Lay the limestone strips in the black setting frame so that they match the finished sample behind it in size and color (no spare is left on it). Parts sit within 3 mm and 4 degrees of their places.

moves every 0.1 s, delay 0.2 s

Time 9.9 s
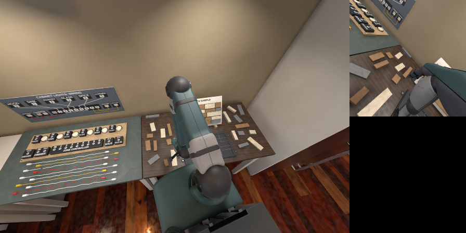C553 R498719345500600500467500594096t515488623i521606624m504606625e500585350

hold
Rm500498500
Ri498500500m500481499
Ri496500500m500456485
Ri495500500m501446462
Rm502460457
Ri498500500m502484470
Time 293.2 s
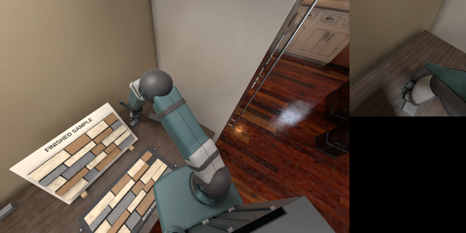C553 R424682380448580472531549581000t514542624i517551625m506544565e483562326

R522499488500502500500t503514495i503485494
R518497490t502509497i502490496
R509489495t502508498i502491497
R502481499t502508498
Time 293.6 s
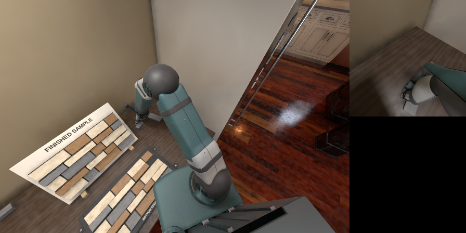C553 R433682375447580473534549580000t514542624i517551625m506545563e487556323

R502476498502497500500t502502499i500498499m500499502
R506477495506493501500t501491500i498510501m500500506
R510483492509489501500t501483500i498514500m500499510
R513489489512487501500i498520501m500499509
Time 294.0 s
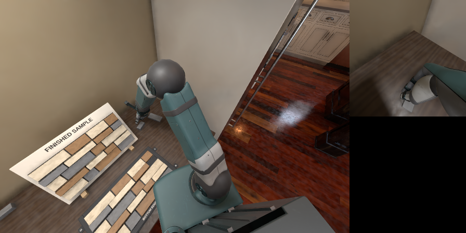C553 R436674373448581474531547582000t514540624i517551625m506544564e491551320

R514492487513486501500i498517500
R514492487514486501500i499508499m500500502
R514492487514486500500
R513492488514487500500
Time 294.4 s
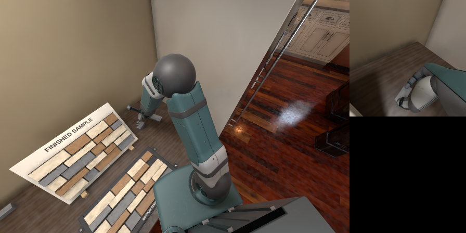C553 R441669369451584478514532594017t515524624i515571627m506543574e496545314

R513493488514488499500
R513493487514488499500
R511494489513490499500
R508495492510493499500
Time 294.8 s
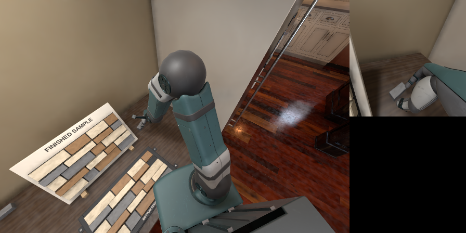C553 R447666364455588488496512599018t515523624i515570625m506543574e500541310

R504498495505496499500
R501500498
hold
hold
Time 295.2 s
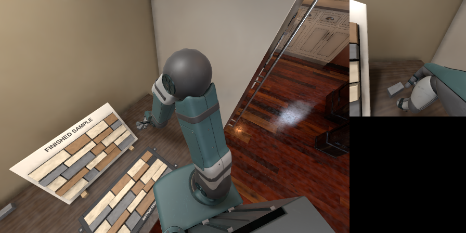C553 R450664362457590495487500599018t515523624i515570625m506543574e502539307

R498499501500495495500t500496500i500504500
R495499503501491491500
R493499505502488489500t500497500
R493499505503486488500
R493499505504485488500
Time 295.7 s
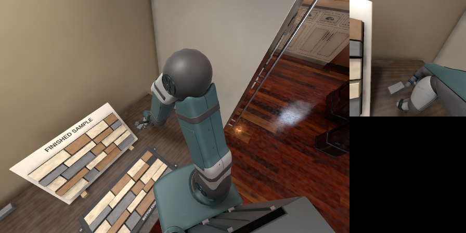C553 R449664362463593492480500598022t515521624i515573625m506543574e502539307

R492499504505484489500
R492499504505484489500
R493500504505484490500
R493500504506484490500
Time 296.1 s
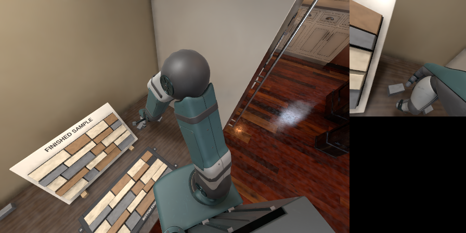C553 R447664364481598492460500592024t515520624i515574625m506543574e501539307

R492499504506484491500
R492499504507484492500
R493500503507484492500
R494501503508484492500
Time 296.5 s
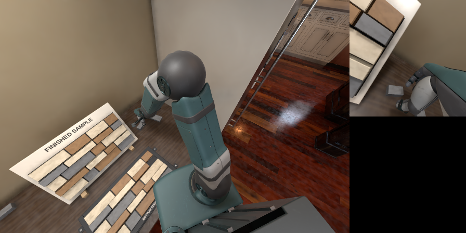C553 R445664366497600497440500580024t515520624i515574625m506543574e500540308

R493500503508484493500
R493500503509484493500
R494500503509484493500
R494500502510485494500
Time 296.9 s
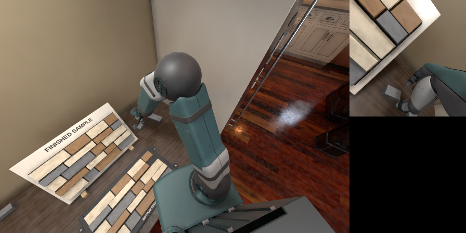C553 R442664368508599509423500563024t515520624i515574625m506543574e498541308

R494501502510485495500
R496504501508488496500
R497507501506492497500
R499506500
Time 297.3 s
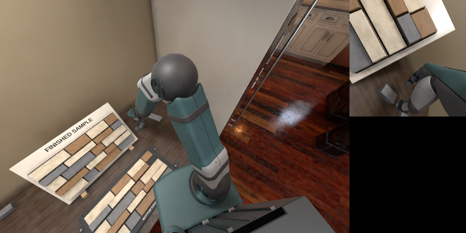C553 R440664370513596526410500544024t515520624i515574625m506543574e496542309

hold
hold
hold
R500511500
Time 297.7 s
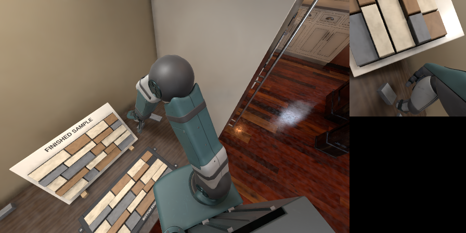C553 R439666370513594532407500538024t515520624i515574625m506543574e495543310

R500522500
R499526500500500501500
R500523500
R500518500
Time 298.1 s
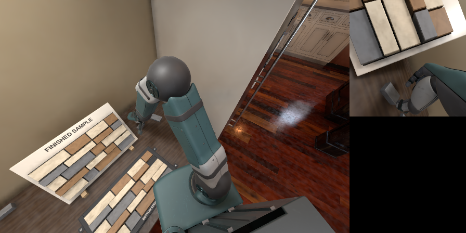C553 R439671370513594532407501538024t515520624i515574625m506543574e492545312

R500515500500500500500
R500509500
hold
hold
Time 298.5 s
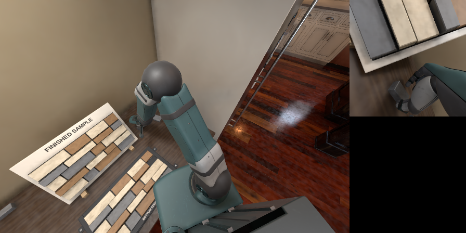C553 R439679370513594532407500538024t515520624i515574625m506543574e488550316

Rt500506500i500495500
hold
Rt500506500i500495500
Rt500505500i500495500
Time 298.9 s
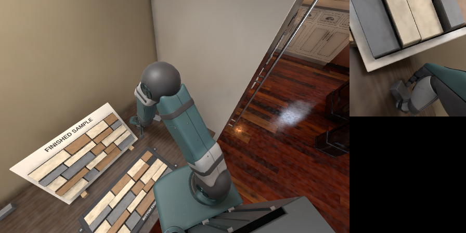C553 R439680370513594532407500538022t515521625i515573625m506543574e488551317

Rt500505500i500495500
Rt500499500i500495500
Rt500504499i500496499m500500499
Rt501512497i502489497m500500497
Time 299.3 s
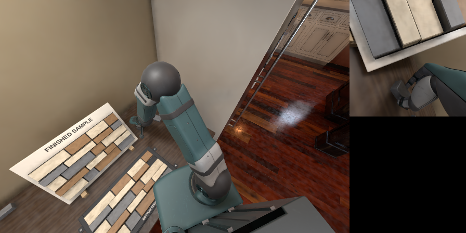C553 R439680370513594532407500538013t515527625i515567626m506543574e488551317

Rt502519494i503484494
Rt502519494i503483495m500500497
Rt501519494m500500497
Ri502482495m500500497
Ri502482494m500500497
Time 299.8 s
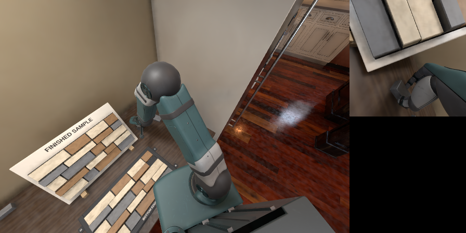C553 R439680370513594532407500538011t515529624i516566625m506544571e488551317

Rt502518495m500500497
hold
R500498500m500500497
R500490500
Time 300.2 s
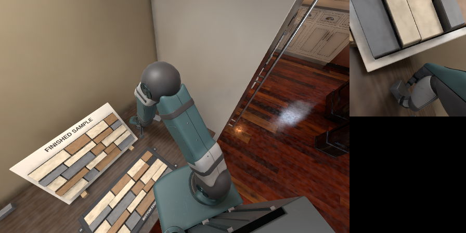C553 R439680370513594532407500538011t515529624i516566625m507544567e488551317

R501480499
R505469495499502501500m500501498
R509462490496505502500
R517466481493508503500
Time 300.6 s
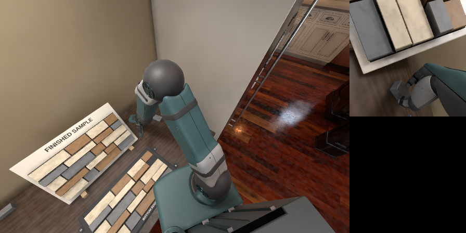C553 R439675370513594532408500538011t515529624i516566625m507544564e490548315

R525476473491511504500
R529485468491513505500
R528490468491513505500
R523494474493510504500
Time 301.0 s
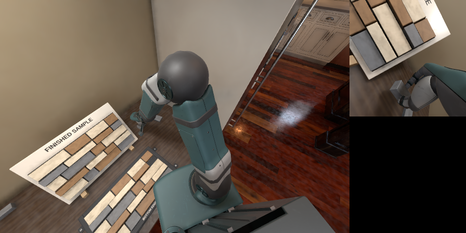C553 R447662360511597521413499550011t515529624i516566625m507545563e500538304

R516496483495507503500
R508498492
hold
R500500500
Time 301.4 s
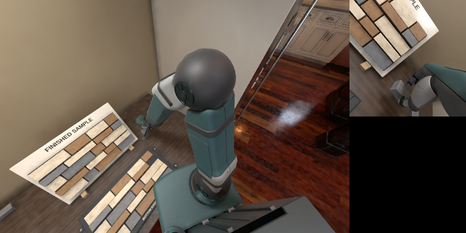C553 R456660351508599511421499561011t515529624i516566625m507545563e508533296

hold
hold
B492500500
B479500500
R501498498500500500500 B464500499
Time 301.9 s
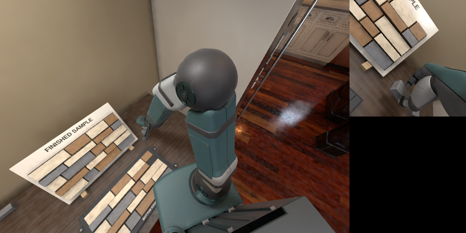C553 R456660350508599511421500561011t515529624i516566625m507545563e509533295

R501498497 B452500499
B444500499
B440500499
B440500500
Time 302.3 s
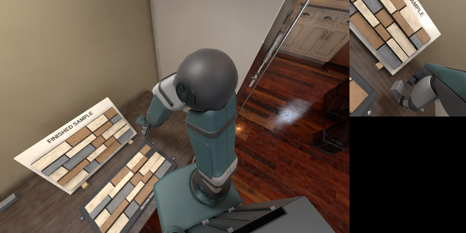C553 R456660350508599510421500561011t515529624i516566625m507545563e509533295

B444500500
B453500500
B465500500
B480500500
